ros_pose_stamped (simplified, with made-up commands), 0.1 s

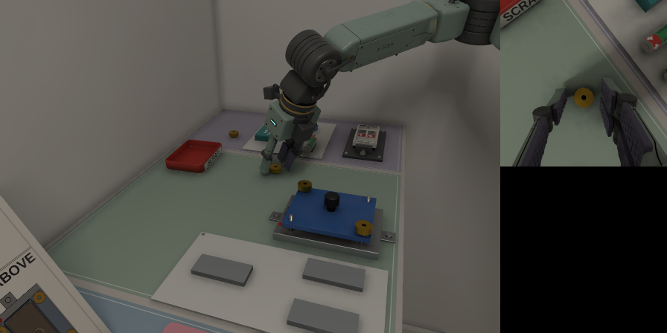R 790 -169 847, 27 -29 -92, -72 -69 0, 42. Camera 709 532 1204, 17 -87 -46, -98 -18 -3
pose: {position: {x: 0.7898, y: -0.1686, z: 0.8473}, orientation: {x: 0.900, y: -0.385, z: 0.187, w: 0.081}}
gripper: {position: 0.0423}

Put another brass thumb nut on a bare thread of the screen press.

pose: {position: {x: 0.7893, y: -0.1690, z: 0.8475}, orientation: {x: 0.900, y: -0.385, z: 0.189, w: 0.082}}
